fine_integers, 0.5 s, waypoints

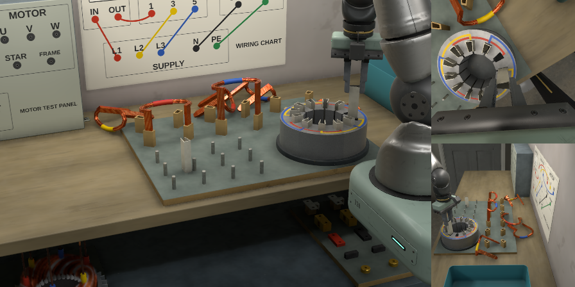R -29 -360 965, 0 0 -100, -87 49 0, 22. Base. Camera 739 982 1532, -28 -86 -42, -95 32 -2
-2922,-36039,96490,15845,-27088,-3,2210,0,0,0

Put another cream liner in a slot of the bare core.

-2925,-35948,95554,15842,-27091,-4,1999,0,0,0
